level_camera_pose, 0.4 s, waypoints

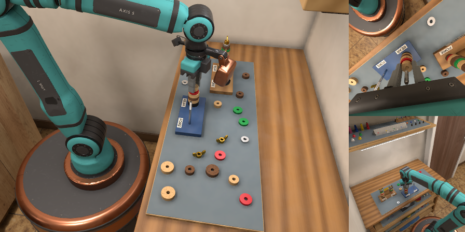R 68 606 749, 0 100 0, 53 0 85, 27. Camera 712, 0 71 71, 100 0 0
R517651437500600500553500585027

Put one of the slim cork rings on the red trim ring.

R517651437500600500553500585038
